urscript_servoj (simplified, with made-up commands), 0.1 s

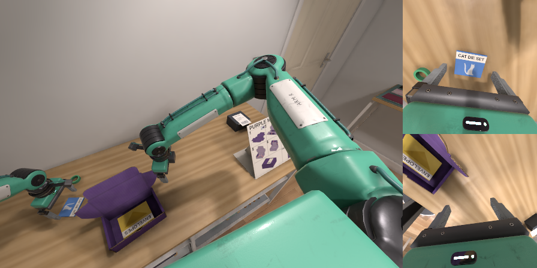R joints 97 20 -113 112 78 -73 28, 504 -37 211, 17 -7 -98, 90 -38 19, 98. L joints 86 50 -124 81 94 -53 -82, 609 417 52, 0 0 -100, -93 37 0, 110. Torso joints 804. Base. Head -23 45. Camera 131 -30 748, 65 -28 -71, -39 -92 0
right: servoj([1.6883, 0.3504, -1.9646, 1.9611, 1.3537, -1.2792, 0.4842])
right: rq_move(28)
left: servoj([1.4999, 0.8769, -2.1593, 1.4058, 1.6401, -0.9263, -1.4257])
left: rq_move(1)
set_torso([0.804])
set_base([0.000, 0.000, 0.0000])
set_head([-0.4001, 0.7809])

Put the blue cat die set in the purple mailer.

right: servoj([1.6874, 0.3502, -1.9653, 1.9614, 1.3524, -1.2788, 0.4850])
left: servoj([1.4509, 0.8488, -2.1555, 1.3568, 1.6434, -0.8916, -1.4357])
set_base([0.000, 0.000, -0.0005])
set_head([-0.3975, 0.7807])
